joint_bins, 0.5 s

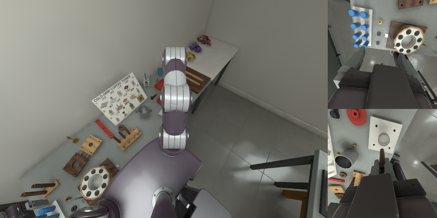R joints 48 30 36 89 1 26 8, 318 -473 240, 0 2 -100, -84 -55 -1, 17. L joints 43 25 22 107 0 27 -43, 323 432 303, 0 0 -100, 0 -100 0, 94. Torso joints 881. Base. Head -48 58. Camera -12 -51 962, 36 -39 -85, -74 -67 0

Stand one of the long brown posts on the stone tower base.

161 179 116 80 127 137 96 0 128 128 128 128 128 128 128 255 128 128 128 128 128 128
